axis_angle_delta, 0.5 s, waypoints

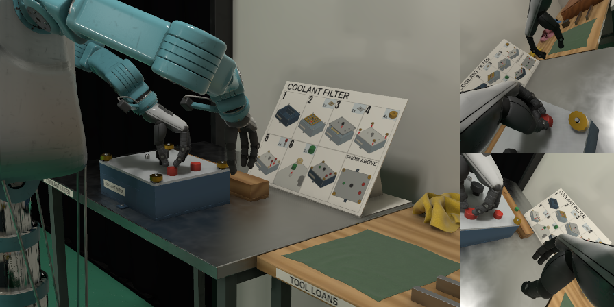R 416 -284 146, 0 0 -100, 91 41 0, 49, tips 16 15 124, 23 79 125, 6 79 125. L 364 -93 125, 0 0 -100, -86 50 0, 10, tips 15 -32 126, 24 -56 125, 7 -57 126. Base. Camera -445 -1349 511, 60 76 -24, 79 -62 0

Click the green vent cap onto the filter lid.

right position: 0.0 0.0 0.0; gripper: 4.8; thumb: 0.1 0.0 0.0; index: 0.0 0.0 0.0; middle: 0.0 0.0 0.0
left position: 2.7 0.6 2.3; rotation: -0.42 -0.85 0.31 0.1; gripper: 3.8; thumb: 0.0 1.2 -0.2; index: 0.0 -1.7 0.0; middle: 0.0 -1.6 -0.1
